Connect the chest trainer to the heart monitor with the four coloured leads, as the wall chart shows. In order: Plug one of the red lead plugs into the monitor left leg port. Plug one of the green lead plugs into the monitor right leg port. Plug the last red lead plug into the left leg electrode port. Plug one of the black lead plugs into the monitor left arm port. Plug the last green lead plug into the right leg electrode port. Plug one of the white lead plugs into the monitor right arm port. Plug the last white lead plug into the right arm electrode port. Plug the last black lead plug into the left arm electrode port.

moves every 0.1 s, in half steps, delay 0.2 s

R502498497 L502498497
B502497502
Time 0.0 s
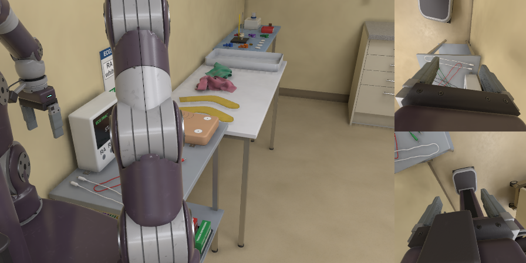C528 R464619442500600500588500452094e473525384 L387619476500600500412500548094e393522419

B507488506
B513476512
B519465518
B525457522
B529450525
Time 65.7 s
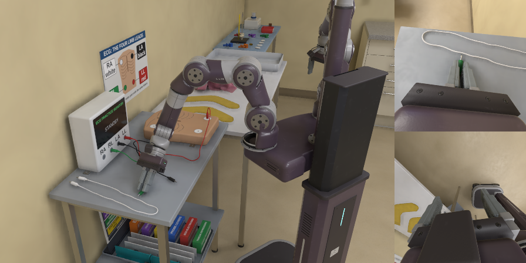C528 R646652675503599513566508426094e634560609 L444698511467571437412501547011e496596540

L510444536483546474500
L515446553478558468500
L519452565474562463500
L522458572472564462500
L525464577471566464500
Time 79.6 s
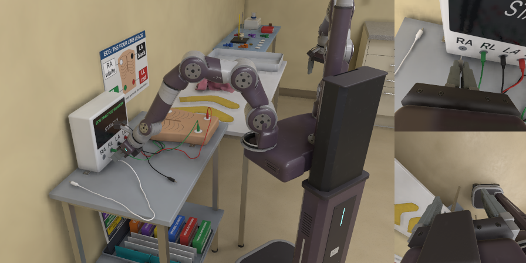C528 R646651675503599513566508426094e634560609 L412688551433571524533500594011e492591533

L501496498
hold
hold
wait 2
L504498501
hold
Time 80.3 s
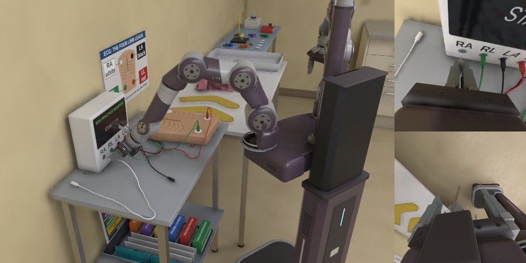C528 R646651675503599513566508426094e634560609 L412688551433570524534500594011e491591533

hold
hold
L496500499
L492500502
L488500504
L488498504
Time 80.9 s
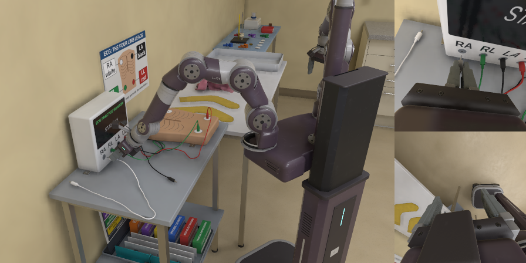C528 R646652675503599513566508426094e634560609 L411688551433570524534500594011e491592534

L491498503
L493496503
L493496503
L494498501
L497498501
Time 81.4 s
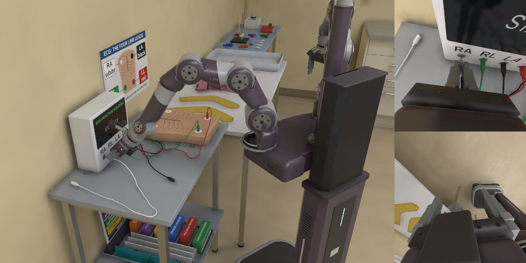C528 R646651675503599513566508426094e634560609 L408688552433571524533500594011e489593534

hold
hold
L492498502
L484496506
L477496509
L474496509
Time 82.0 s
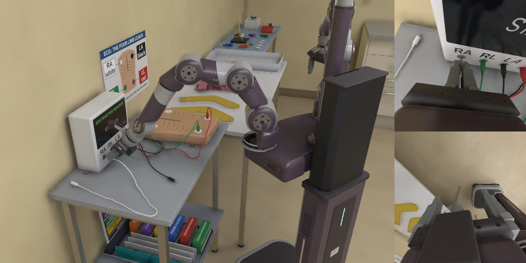C528 R646652675503599513566508426094e634560609 L407688553434571524533500594011e488593534

L476496508
hold
hold
hold
L492496502
